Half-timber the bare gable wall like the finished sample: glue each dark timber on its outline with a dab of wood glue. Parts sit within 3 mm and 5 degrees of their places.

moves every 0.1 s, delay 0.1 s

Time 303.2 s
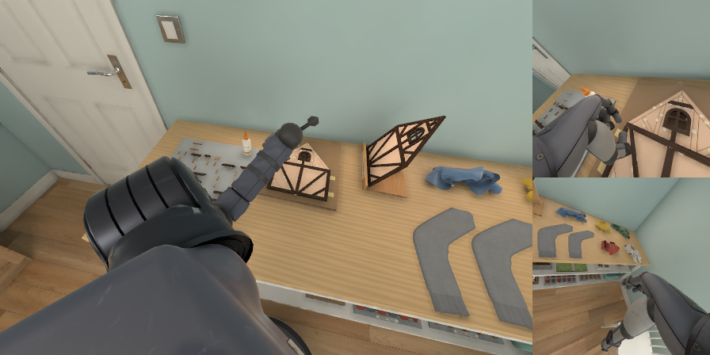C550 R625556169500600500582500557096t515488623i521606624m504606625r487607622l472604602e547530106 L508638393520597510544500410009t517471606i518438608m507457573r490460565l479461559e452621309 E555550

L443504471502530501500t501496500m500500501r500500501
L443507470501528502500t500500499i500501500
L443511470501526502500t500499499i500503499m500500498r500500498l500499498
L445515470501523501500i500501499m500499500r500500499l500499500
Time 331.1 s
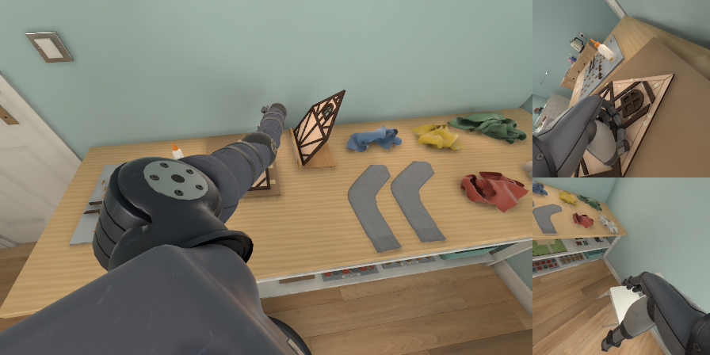C550 R625556169500600500582500557096t515488623i521606624m504606625r487607622l472604602e547530106 L483655407500598481596505527000t517464606i518443608m507456574r490460566l479461559e494587347 E555550

hold
Lt500502500i500501500
Lt501501499m500500498r500500498l500500498
Lt501499499i501503499m500500497r500500497
Lm500500497l500500497
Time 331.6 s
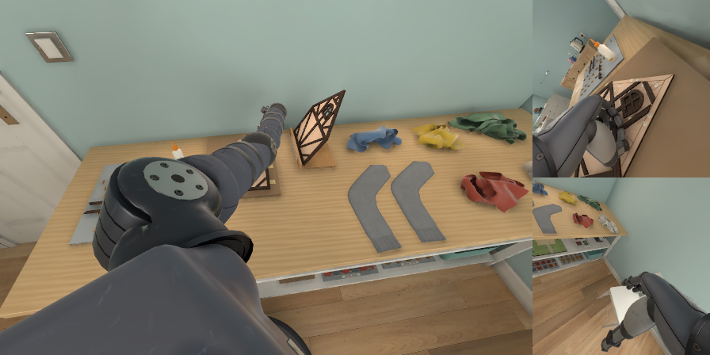C550 R625556169500600500582500557096t515488623i521606624m504606625r487607622l472604602e547530106 L483655407500598481596505527000t518465606i519444607m507456571r490460564l479461558e494587347 E555550

Lm500500497r500500497
Lr500499498l500499498
Lm500500498
Lr499499499
L501501500
L501500500
L500498500
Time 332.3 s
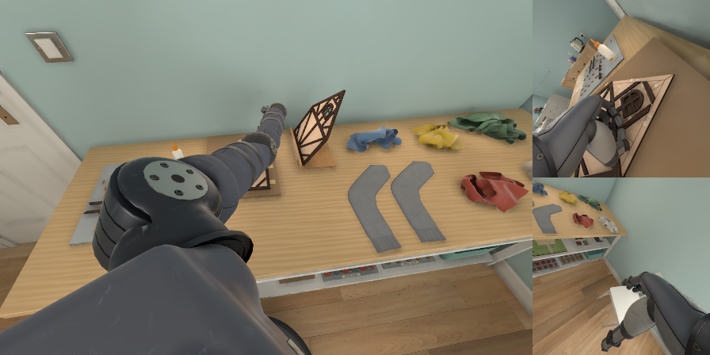C550 R625556169500600500582500557096t515488623i521606624m504606625r487607622l472604602e547530106 L484655407500598481596505527000t518465606i519445608m507456568r490459561l478460555e495587346 E555550

L500496500
L500495499
hold
L500499500
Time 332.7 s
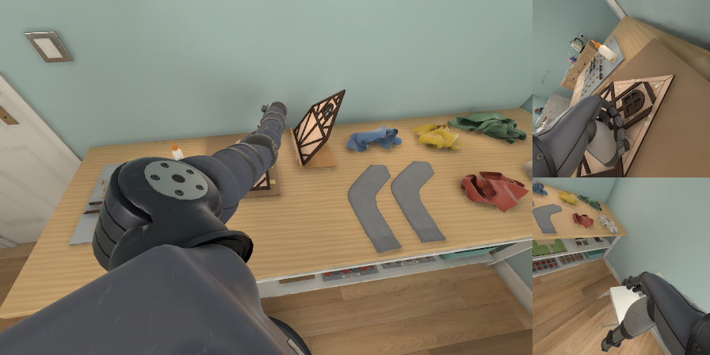C550 R625556169500600500582500557096t515488623i521606624m504606625r487607622l472604602e547530106 L484654407500598481596505527000t518465606i519445608m507456568r490459561l478460555e495588345 E555550

hold
hold
L497498500502504500500
L494497499504507501500
